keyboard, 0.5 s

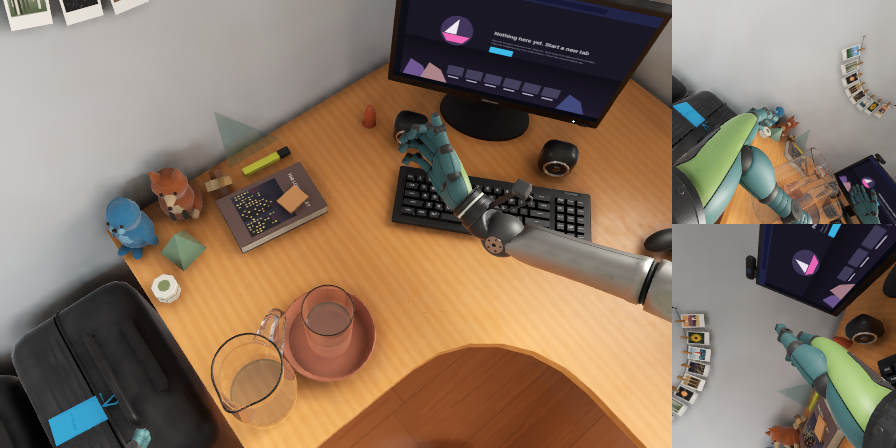R 105 769 534, -95 -29 14, 11 11 99, 0, tips 64 96 80, 23 80 105, 5 84 111, -13 78 106, -31 68 91. L -198 783 55, 47 3 88, 88 -2 -47, 96, tips 15 29 113, 21 -122 113, 4 -123 115, -12 -124 111, -29 -119 90. Camera 981, -1 89 46, 100 1 0

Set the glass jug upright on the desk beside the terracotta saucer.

esc
